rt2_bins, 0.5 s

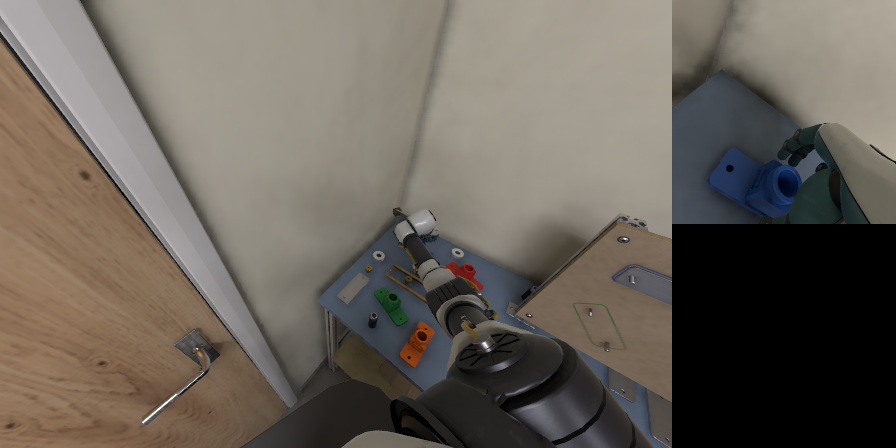R 443 -656 865, 0 0 -100, 29 -96 0, 62, tips 15 8 125, 24 85 125, 6 86 125, -10 40 66, -21 39 60. Base. Head -30 42. Camera 65 -48 1544, 64 -37 -67, -50 -87 0

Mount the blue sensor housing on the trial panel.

0 128 128 124 128 128 128 111 128 131 127 128 124 128 128 124 128 128 128 128 128 128 128 128 128 128 128 128
